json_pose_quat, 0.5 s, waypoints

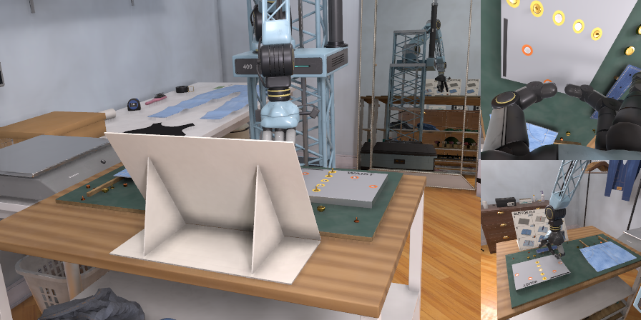R 666 259 80, 4 2 -100, 96 27 4, 12, tips 0 -19 157, 30 125 157, 0 17 160, -30 121 160. Base. Camera 1952 777 520, -86 -43 -29, -43 90 -7
{"arm": {"position": [0.666, 0.259, 0.080], "rotation": [0.010, 0.602, 0.798, 0.019], "gripper": 0.012, "thumb": [0.000, -0.019, 0.157], "index": [0.030, 0.125, 0.157], "middle": [0.000, 0.017, 0.160], "ring": [-0.030, 0.121, 0.160]}, "base": [0.000, 0.000, 0.000]}

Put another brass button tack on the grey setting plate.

{"arm": {"position": [0.760, 0.173, 0.080], "rotation": [0.010, 0.824, 0.566, 0.008], "gripper": 0.013, "ring": [-0.030, 0.125, 0.157]}}
